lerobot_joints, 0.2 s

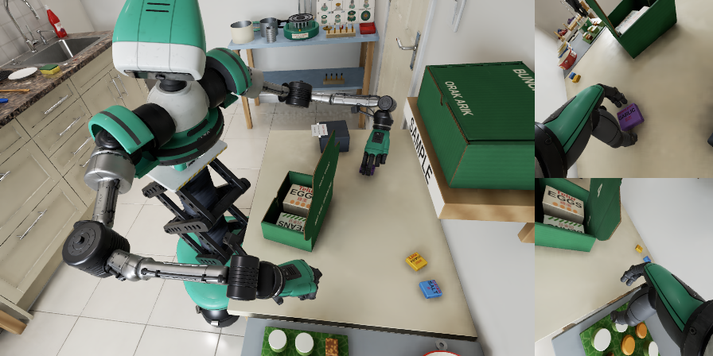R joints 84 52 -68 78 103 -70 -45, 600 -234 128, -1 -1 -100, 42 91 -1, 62, tips 15 8 125, 23 85 125, 6 85 125, -10 40 66, -21 39 59. L joints 53 46 -25 64 87 -92 -81, 554 353 26, -1 1 -100, -16 99 1, 62, tips 15 -8 124, 24 -85 126, 6 -86 125, -10 -40 66, -22 -39 60. Torso joints 191. Base. Camera 791 -483 784, -48 55 -69, 81 57 -11
{"right_j1.pos": 83.8, "right_j2.pos": 52.2, "right_j3.pos": -67.5, "right_j4.pos": 78.0, "right_j5.pos": 103.2, "right_j6.pos": -69.7, "right_j7.pos": -44.9, "right_grip.pos": 64, "right_thumb_x.pos": 15.0, "right_thumb_y.pos": 8.3, "right_thumb_z.pos": 124.5, "right_index_x.pos": 23.3, "right_index_y.pos": 85.1, "right_index_z.pos": 125.4, "right_middle_x.pos": 5.9, "right_middle_y.pos": 85.4, "right_middle_z.pos": 125.5, "right_ring_x.pos": -9.7, "right_ring_y.pos": 40.1, "right_ring_z.pos": 66.1, "right_little_x.pos": -21.0, "right_little_y.pos": 38.6, "right_little_z.pos": 59.0, "left_j1.pos": 53.1, "left_j2.pos": 45.6, "left_j3.pos": -25.4, "left_j4.pos": 64.2, "left_j5.pos": 86.8, "left_j6.pos": -91.8, "left_j7.pos": -80.5, "left_grip.pos": 65, "left_thumb_x.pos": 14.9, "left_thumb_y.pos": -8.3, "left_thumb_z.pos": 124.5, "left_index_x.pos": 23.5, "left_index_y.pos": -85.3, "left_index_z.pos": 125.5, "left_middle_x.pos": 6.4, "left_middle_y.pos": -85.6, "left_middle_z.pos": 125.2, "left_ring_x.pos": -9.8, "left_ring_y.pos": -39.8, "left_ring_z.pos": 66.0, "left_little_x.pos": -21.6, "left_little_y.pos": -39.4, "left_little_z.pos": 59.9, "t1.pos": 190.6, "forward.pos": 0.0, "left.pos": 0.0, "turn_left.pos": 0.0}

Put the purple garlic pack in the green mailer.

{"right_j1.pos": 83.8, "right_j2.pos": 52.2, "right_j3.pos": -67.5, "right_j4.pos": 78.0, "right_j5.pos": 103.2, "right_j6.pos": -69.7, "right_j7.pos": -44.9, "right_grip.pos": 65, "right_thumb_x.pos": 15.1, "right_thumb_y.pos": 7.6, "right_thumb_z.pos": 124.4, "right_index_x.pos": 23.4, "right_index_y.pos": 85.1, "right_index_z.pos": 126.0, "right_middle_x.pos": 5.9, "right_middle_y.pos": 85.6, "right_middle_z.pos": 125.5, "right_ring_x.pos": -9.8, "right_ring_y.pos": 40.0, "right_ring_z.pos": 66.1, "right_little_x.pos": -20.9, "right_little_y.pos": 38.4, "right_little_z.pos": 58.2, "left_j1.pos": 52.7, "left_j2.pos": 45.4, "left_j3.pos": -25.5, "left_j4.pos": 63.7, "left_j5.pos": 86.6, "left_j6.pos": -91.1, "left_j7.pos": -81.2, "left_grip.pos": 65, "left_thumb_x.pos": 14.8, "left_thumb_y.pos": -8.3, "left_thumb_z.pos": 124.2, "left_index_x.pos": 23.5, "left_index_y.pos": -85.5, "left_index_z.pos": 125.7, "left_middle_x.pos": 6.3, "left_middle_y.pos": -86.0, "left_middle_z.pos": 125.2, "left_ring_x.pos": -9.9, "left_ring_y.pos": -40.4, "left_ring_z.pos": 66.1, "left_little_x.pos": -21.4, "left_little_y.pos": -39.1, "left_little_z.pos": 59.3, "t1.pos": 190.7, "forward.pos": 0.1, "left.pos": 0.1, "turn_left.pos": 0.0}
